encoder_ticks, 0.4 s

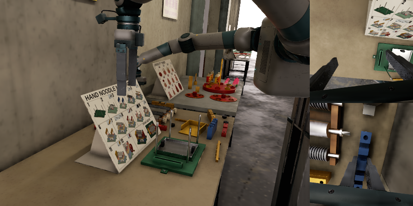R joints 86 38 -121 45 -67 65 107, 739 -499 45, 0 0 -100, 97 -25 0, 22. L joints 124 47 -124 100 -69 79 -136, 604 328 322, 0 0 -100, 0 -100 0, 128. Torso joints 763. Base. Camera 436 1061 483, 11 -96 -27, -99 -12 5
3027,2480,675,2555,1282,2787,3262,22,3458,2588,636,3186,1261,2947,499,128,763,0,0,2048

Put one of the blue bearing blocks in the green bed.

3061,2498,671,2599,1270,2801,3263,0,3459,2589,636,3188,1260,2947,500,128,763,0,0,2048
